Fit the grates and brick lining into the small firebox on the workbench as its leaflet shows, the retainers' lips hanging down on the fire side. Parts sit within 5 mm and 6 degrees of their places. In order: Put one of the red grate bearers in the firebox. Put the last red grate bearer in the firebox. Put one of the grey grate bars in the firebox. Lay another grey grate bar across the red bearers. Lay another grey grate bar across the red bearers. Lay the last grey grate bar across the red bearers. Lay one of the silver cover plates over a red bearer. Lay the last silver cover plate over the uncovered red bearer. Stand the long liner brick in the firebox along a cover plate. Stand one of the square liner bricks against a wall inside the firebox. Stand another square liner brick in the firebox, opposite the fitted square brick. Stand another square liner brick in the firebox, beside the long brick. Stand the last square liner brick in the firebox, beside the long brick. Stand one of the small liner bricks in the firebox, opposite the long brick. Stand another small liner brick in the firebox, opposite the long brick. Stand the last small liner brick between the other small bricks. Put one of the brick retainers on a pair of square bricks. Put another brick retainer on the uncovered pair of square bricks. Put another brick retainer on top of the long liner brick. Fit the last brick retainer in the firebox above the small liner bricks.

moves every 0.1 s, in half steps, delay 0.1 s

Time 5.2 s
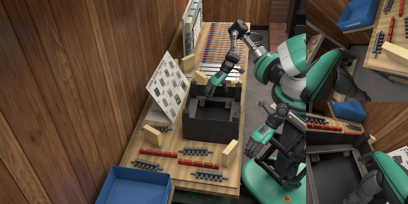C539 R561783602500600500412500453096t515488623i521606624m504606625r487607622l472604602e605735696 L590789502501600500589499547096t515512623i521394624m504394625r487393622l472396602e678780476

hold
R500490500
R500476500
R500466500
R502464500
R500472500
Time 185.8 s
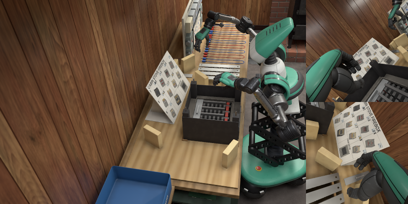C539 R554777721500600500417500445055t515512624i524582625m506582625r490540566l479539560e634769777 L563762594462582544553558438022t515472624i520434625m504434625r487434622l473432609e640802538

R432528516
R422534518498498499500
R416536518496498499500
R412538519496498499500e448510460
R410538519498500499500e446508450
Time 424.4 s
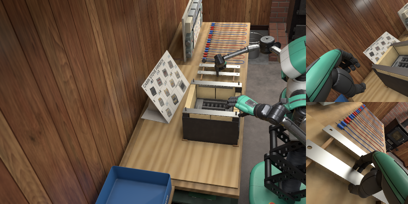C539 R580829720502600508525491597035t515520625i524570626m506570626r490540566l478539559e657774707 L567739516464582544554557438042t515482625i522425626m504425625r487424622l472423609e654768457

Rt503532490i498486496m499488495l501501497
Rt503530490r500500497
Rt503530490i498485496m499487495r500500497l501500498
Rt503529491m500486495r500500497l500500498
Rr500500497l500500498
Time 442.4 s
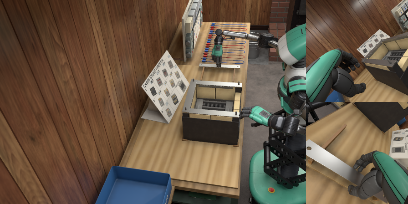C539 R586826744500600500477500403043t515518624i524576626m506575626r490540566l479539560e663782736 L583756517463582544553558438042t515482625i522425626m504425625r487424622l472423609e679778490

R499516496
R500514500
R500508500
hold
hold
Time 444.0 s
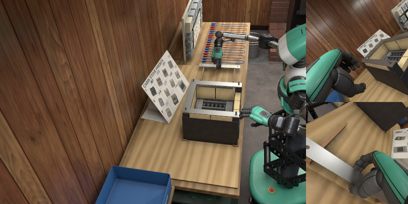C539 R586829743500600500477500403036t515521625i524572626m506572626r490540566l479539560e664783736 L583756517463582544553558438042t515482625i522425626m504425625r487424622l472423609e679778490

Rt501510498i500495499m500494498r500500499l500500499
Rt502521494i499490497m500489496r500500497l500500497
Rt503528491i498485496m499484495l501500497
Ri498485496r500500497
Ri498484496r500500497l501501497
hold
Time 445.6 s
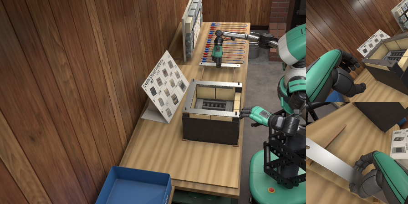C539 R586827743500600500476500403032t515524624i524571625m506571626r490541557l478541552e664783736 L583756517463582544553558438042t515482625i522425626m504425625r487424622l472423609e679778490

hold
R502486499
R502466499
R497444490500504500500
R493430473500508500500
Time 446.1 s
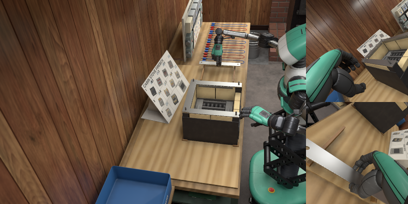C539 R586822743499600500476500403032t515524624i524571625m506571626r490542556l478542551e664782736 L583756517463582544553558438042t515482625i522425626m504425625r487424622l472423609e679778490

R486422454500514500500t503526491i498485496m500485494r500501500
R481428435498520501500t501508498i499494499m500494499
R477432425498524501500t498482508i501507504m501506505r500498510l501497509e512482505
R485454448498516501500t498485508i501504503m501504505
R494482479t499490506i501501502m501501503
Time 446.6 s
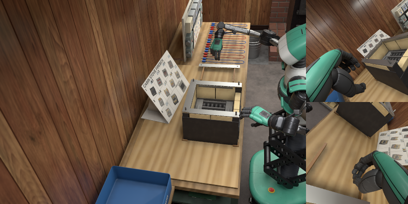C539 R581803728499600500461500408009t515537623i523562625m506560625r490540564l479539558e666777737 L583756517463582544553558438042t515482625i522425626m504425625r487424622l472423609e679778490

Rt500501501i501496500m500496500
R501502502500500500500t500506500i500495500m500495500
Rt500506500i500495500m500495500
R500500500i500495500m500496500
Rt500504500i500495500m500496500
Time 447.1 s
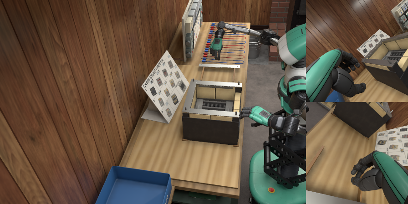C539 R581803728499600500460499408000t515540624i524556626m507554625r490540566l479539560e666777737 L583756517463582544553558438042t515482625i522425626m504425625r487424622l472423609e679778490

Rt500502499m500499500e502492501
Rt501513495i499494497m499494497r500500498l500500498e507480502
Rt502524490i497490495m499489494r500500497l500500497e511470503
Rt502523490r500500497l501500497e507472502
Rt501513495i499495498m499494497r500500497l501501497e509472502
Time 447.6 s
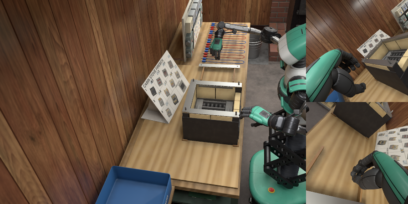C539 R581803728499600500460500408000t515546623i523552625m507551625r490540564l479539558e667773738 L583756517463582544553558438042t515482625i522425626m504425625r487424622l472423609e679778490

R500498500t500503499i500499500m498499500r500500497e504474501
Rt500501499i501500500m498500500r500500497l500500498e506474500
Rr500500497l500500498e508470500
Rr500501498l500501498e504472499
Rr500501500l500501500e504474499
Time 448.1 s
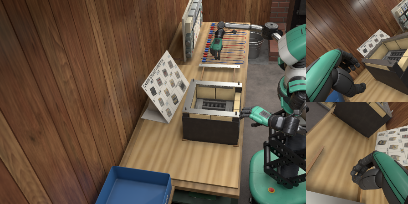C539 R581803728499600500460500408000t515544623i524553625m505552625r490541559l479540554e669765738 L583756517463582544553558438042t515482625i522425626m504425625r487424622l472423609e679778490

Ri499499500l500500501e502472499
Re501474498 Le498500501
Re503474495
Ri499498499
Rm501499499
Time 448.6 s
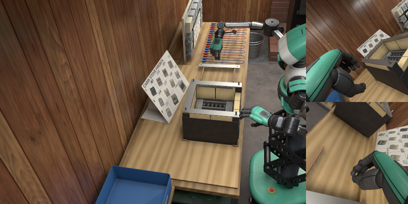C539 R581803728499600500460500408000t515544623i524554626m505552625r490541560l478540554e669759737 L583756517463582544553558438042t515482625i522425626m504425625r487424622l472423609e679778490

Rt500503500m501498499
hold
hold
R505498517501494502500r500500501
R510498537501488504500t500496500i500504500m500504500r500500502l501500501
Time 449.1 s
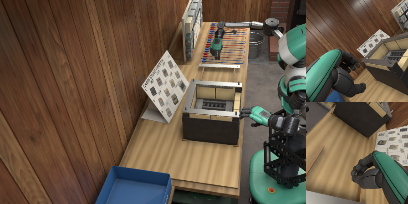C539 R581803728499600500461500408000t515544624i523554625m506552625r490541560l478540554e669758737 L583756517463582544553558438042t515482625i522425626m504425625r487424622l472423609e679777490

R516500556503482505500t500483501i501513501m500516501r500499503l501499503e491494496
R519500565504478507500t500477501i501519501m500521501r500498504l501498503
R516498560503480505500t500478500i500517500m500518500l500499503
R512500545501486504500r500500502
R506500523501492502500
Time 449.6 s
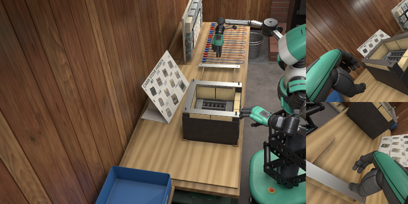C539 R585803742494600501476500403036t515522625i524573626m506573626r490539565l479539558e667758736 L583756517462582544553558438042t515482625i522425626m504425625r487424622l472423609e679778490

Rr500501501l500500501
hold
hold
R503530510502500499500
R506562517
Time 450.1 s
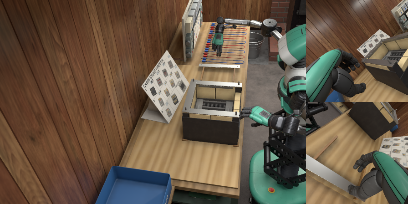C539 R585803744493600501479500402042t515518624i524575625m506575625r490540566l479539559e666759736 L583756517463582544553558438042t515482625i522425626m504425625r487424622l472423609e679778490

R507584519
R506586515
R504570509e496516501
R502548501
R499530498
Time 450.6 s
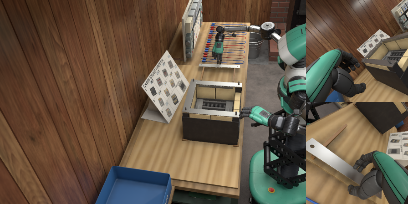C539 R587823748493600501478500402042t515518624i524575625m506575625r490540566l479539559e665765737 L583756517463582544553558438042t515482625i522425626m504425625r487424622l472423609e679778490

R502524499
R501514502
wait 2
Ri500501500
R501506502
R500500500
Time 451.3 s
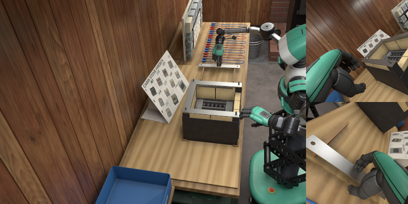C539 R587826748493600501478499402042t515518624i523575625m506575625r490540566l479539559e665766737 L583756517462582544553558438042t515482625i522425626m504425625r487424622l472423609e679778490

R499496496
R496494485i501501501
R494496477
R494502479
R497510488i500499500
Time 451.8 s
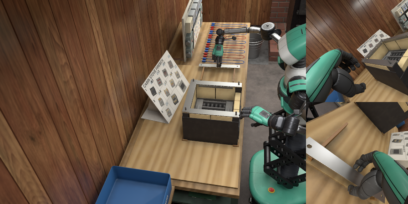C539 R586826745493600502478500402043t515518624i524576626m506575625r490540566l479539559e666766737 L583756517463582544553558438042t515482625i522425626m504425625r487424622l472423609e679778490

R499516496
R500516500
R500508500
hold
hold
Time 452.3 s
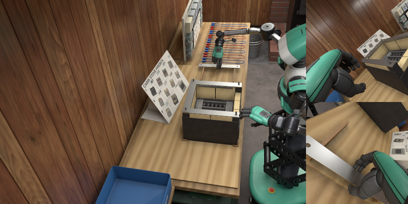C539 R585829744493600502478500402042t515518624i524575626m506575625r490540566l479539559e666767737 L583756517463582544553558438042t515482625i522425626m504425625r487424622l472423609e679778490

hold
Rt500503500i500496500m500497500
Rt500505500i500494500m500495500
Ri500494500m500495500
Rt500504500i499499500m499500500
Rt500504499i499496499m500498499
